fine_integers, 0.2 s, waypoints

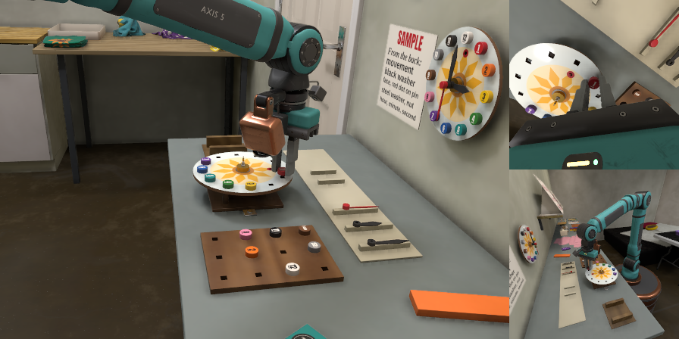R 598 197 72, 0 0 -100, 63 -78 0, 19. Base. Camera 288 -531 414, 30 86 -41, 95 -31 5
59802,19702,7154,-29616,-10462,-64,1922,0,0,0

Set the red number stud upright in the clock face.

59863,19612,6979,-29623,-10313,-246,1120,-3,0,-1
